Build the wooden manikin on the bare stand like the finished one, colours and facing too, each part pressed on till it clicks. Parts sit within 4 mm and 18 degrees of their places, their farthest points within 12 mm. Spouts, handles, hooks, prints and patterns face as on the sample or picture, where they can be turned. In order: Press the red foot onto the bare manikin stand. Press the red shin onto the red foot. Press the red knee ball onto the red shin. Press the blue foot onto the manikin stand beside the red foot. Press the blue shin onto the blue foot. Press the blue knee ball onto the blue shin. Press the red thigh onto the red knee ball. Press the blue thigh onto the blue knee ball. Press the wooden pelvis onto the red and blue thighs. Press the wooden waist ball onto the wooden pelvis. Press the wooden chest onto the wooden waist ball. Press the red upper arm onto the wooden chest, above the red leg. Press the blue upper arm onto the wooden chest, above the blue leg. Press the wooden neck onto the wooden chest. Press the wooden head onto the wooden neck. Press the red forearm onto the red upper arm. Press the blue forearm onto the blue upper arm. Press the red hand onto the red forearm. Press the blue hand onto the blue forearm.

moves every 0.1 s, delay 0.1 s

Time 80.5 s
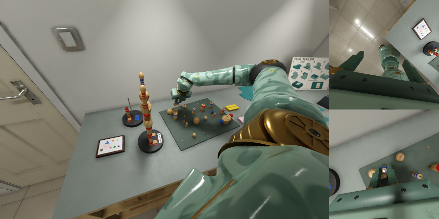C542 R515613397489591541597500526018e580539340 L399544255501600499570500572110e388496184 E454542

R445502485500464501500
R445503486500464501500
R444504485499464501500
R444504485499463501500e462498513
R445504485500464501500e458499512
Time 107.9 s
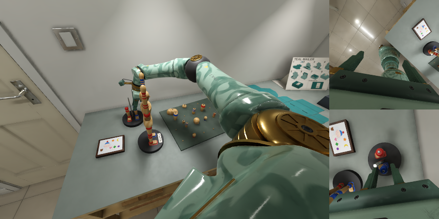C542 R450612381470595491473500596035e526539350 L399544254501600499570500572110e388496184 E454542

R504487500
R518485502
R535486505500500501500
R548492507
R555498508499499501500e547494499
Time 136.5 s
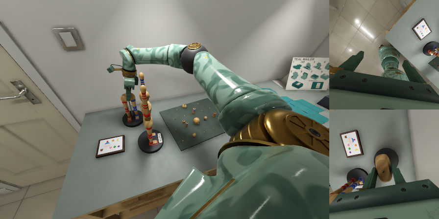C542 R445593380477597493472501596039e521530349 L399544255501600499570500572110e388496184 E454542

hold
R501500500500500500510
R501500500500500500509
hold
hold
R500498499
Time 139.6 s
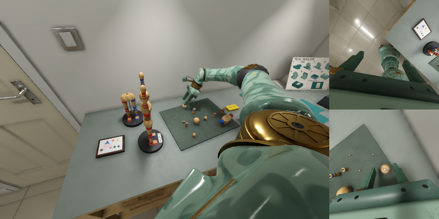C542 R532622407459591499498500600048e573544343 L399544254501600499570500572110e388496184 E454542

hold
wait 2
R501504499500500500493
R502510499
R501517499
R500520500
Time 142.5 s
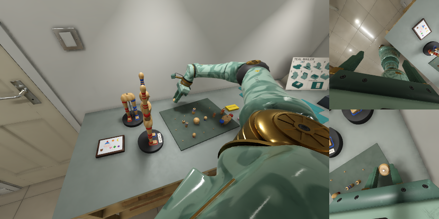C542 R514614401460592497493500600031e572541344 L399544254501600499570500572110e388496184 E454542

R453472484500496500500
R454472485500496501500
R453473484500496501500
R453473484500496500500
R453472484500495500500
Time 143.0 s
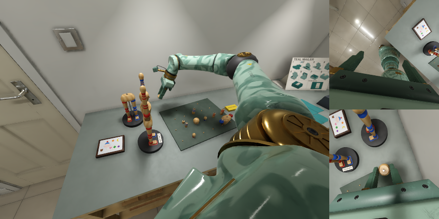C542 R487599393460591494485500599031e562536348 L399544255501600499570501572110e388496184 E454542

R453472484500495500500
R454472485500496500500
R454472485500496500500
R456474485500496501500
R459479486501496501500e466486500
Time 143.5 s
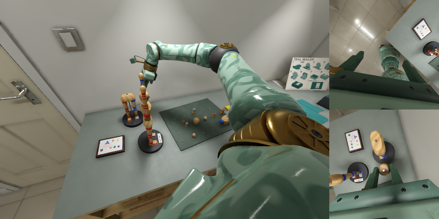C542 R462585385461591490477500597031e546530351 L399544255500600499570501572110e388496184 E454542

R466484488501497500500e469489499
R477492493500498500500e480496498
R486498495
hold
R499500499
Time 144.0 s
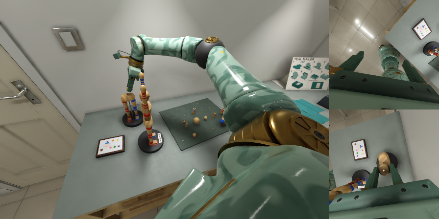C542 R449580381461591489473500596031e533526350 L399544254501600499570500572110e388496184 E454542

hold
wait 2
R497501499
R494503498
R491505497
R490507497
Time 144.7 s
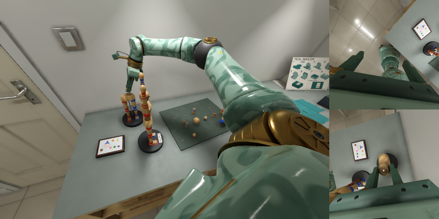C542 R447580380461591489473500596031e531526350 L399544254501600499570500572110e388496184 E454542

R493508498
R498507499
R500507500
R500508500
R499508499
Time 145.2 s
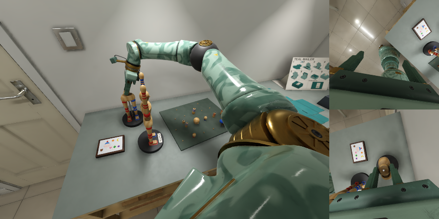C542 R444584380461591489473500596031e529528350 L399544254501600499570500572110e388496184 E454542

R499508499
R499510500
R499510500
hold
hold
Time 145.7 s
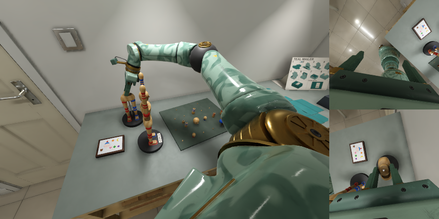C542 R444585380460591489473500596031e528529351 L399544255500600499570500572110e388496185 E454542

R500505499
R501501499
R501500499
hold
hold
hold
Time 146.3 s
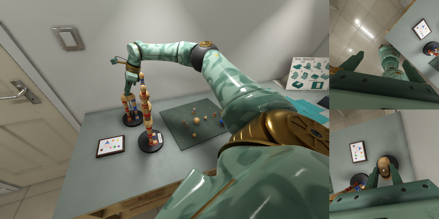C542 R444585380460591489473500596031e529529350 L399544254501600499570500572110e388496184 E454542

R500500499500500500519
hold
hold
hold
R501498500
R501493500
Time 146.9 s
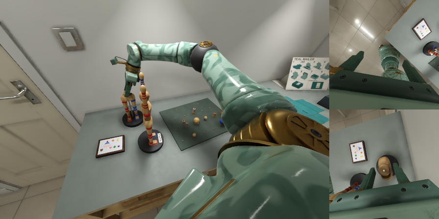C542 R444585379460591489473500596050e529529350 L399544254501600499570500572110e388496184 E454542

R504488500
R518488498500499498500
R535492497501498495500
R549500497502497494500
R555507496502496493500
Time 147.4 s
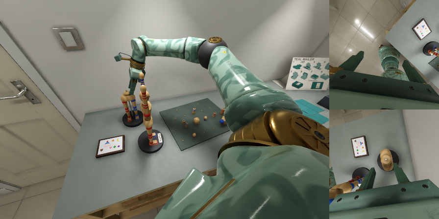C542 R454581379464593489471500596050e535526350 L399544254501600499570500572110e388496184 E454542

R557512496502496493500
R558513496502497492500
R558513496502497492500
R557513496502497493500
R557513496502496493500
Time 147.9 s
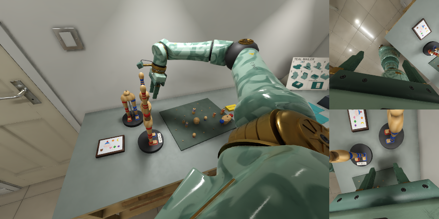C542 R483587377477597492466500594050e558527348 L399544254501600499570500572110e388496184 E454542

R557513496502496492500
R557513496502497492500
R557513496503497493500
R558514496503497493500
R558513496503496493500
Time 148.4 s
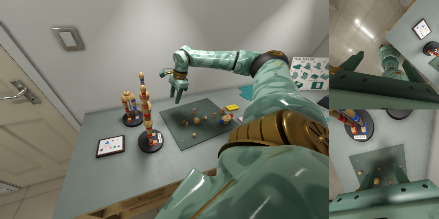C542 R510593375488599495461500592050e578533340 L399544254501600499570500572110e388496184 E454542

R556513496503496493500
R556513497503497493500
R557513497503497492500e526522473
R557513497503497492500
R556513496503497493500
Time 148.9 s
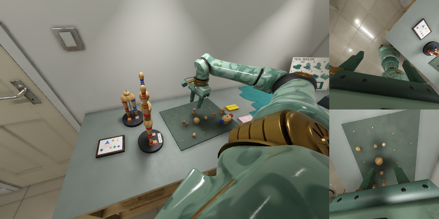C542 R542600373501600501455500589050e595544327 L399544254501600499570500572110e388496184 E454542

R558513496504497493500
R557513497504496493500e521510467
R557513497504496493500e518508468
R556513497504497493500e517500469
R555514497504497493500
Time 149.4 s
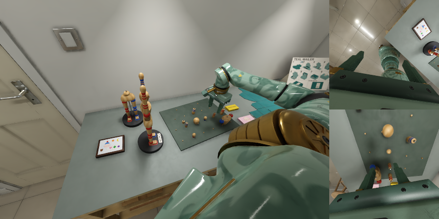C542 R571607371512599508449499586050e606551310 L399544255501600499570500572110e388496184 E454542

R548513497503497494500
R537513498502498496500e509495482
R524512498502499497500e505495489
R513509499
R506505500
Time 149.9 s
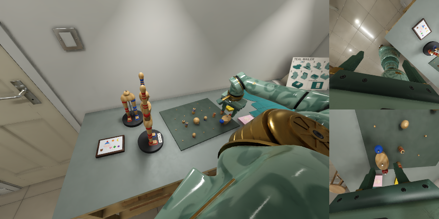C542 R590613370519597512446500584050e612549299 L399544254501600499570500572110e388496184 E454542

hold
hold
R499499499
hold
hold
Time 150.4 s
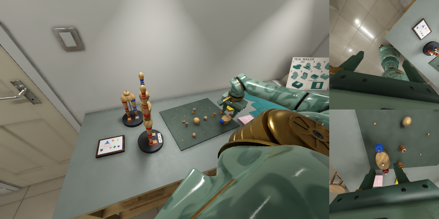C542 R592614369520597513446500584050e612549299 L399544254501600499570500572110e388496184 E454542

hold
R501505499
R501510498
R501516499
R500520500
R500518500
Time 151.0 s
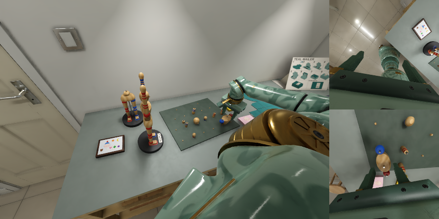C542 R592618369520597513446500584050e612550299 L399544255501600499570500572110e388496184 E454542

R500512499e499498504
R500505499
hold
hold
R500500500500500500460
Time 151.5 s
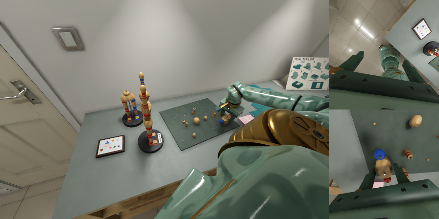C542 R592624369520597513446500584050e611550300 L399544254501600499570500572110e388496184 E454542

R500500500500501499460
R500499500500500499460
R500499500500500500490
R500499500500500501490
R500494500501500500490
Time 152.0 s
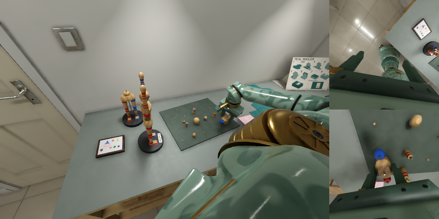C542 R592624369520597512447500584042e611549300 L399544254501600499570500572110e388496184 E454542

R498487500501501500500
R489478500500508500500
R477473501499517500500
R463474503499525499500e489494529
R453478504499531499500e482497536
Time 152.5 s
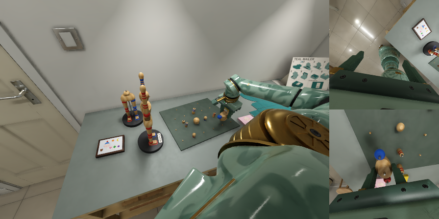C542 R585615370522597510461500592042e611547303 L399544254500600499570500572110e388496184 E454542

R448480504500534500500e477496541
R449480504500534500500e474493540
R449480504499535500500e471492539
R449480504499535500500
R448481504500534500500
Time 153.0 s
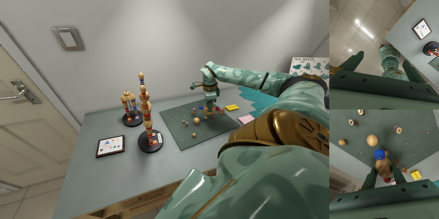C542 R559605372523597494521500598042e599544323 L399544255500600499570501572110e388496184 E454542

R447481504500535499500
R447481504500535500500
R448481504500535500500
R448481504500535500500
R447480504500536500500
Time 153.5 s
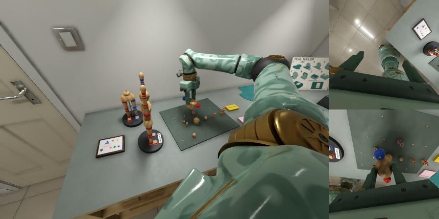C542 R531595375516597481575500566042e580536339 L399544254500600499570501572110e388496184 E454542

R446480505501536500500
R447481505501535500500
R448481504500535500500
R447481504500536500500
R447481505500535500500
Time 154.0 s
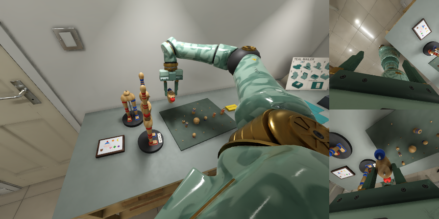C542 R502586377502597475600500507042e562532348 L399544254500600499570501572110e388496184 E454542

R447481505501535500500e465493506
R447480505501536500500
R447480506501536500500
R447481506501536500500
R447481506501536500500
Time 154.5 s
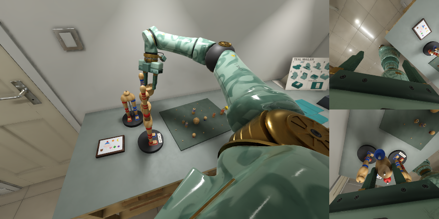C542 R474576380488597479584499446042e542529351 L399544255500600499570501572110e388496184 E454542

R448481506501535501500
R451482505501534501500
R456485505501530500500
R464490505501525500500
R476497504501517500500
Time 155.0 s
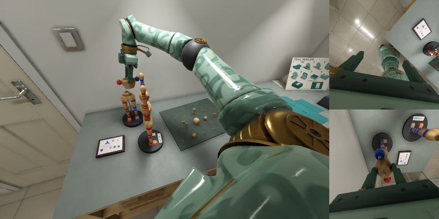C542 R449568383478597489540499408042e521527349 L399544255500600499570501572110e388496184 E454542

R487502503501510500500
hold
hold
R501499500
hold
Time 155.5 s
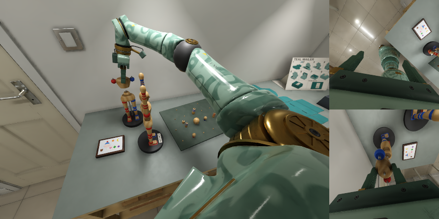C542 R443569384477597493528500404042e514527347 L399544255501600499570500572110e388496184 E454542

hold
R502501497
R503503493
R505505491501500499500
R505506491
R503507493
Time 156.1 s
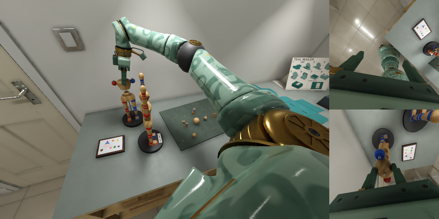C542 R445570381478597494528501404042e517528348 L399544255501600499570500572110e388496184 E454542

R502507497
R501507499
R500508500
R499507500
R499509500
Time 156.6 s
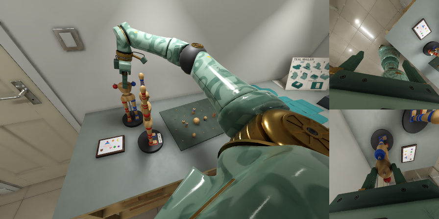C542 R445574380478597494528501404042e520530349 L399544255501600499570500572110e388496184 E454542

R499511500
R499513500
hold
hold
R500506500
R501501500
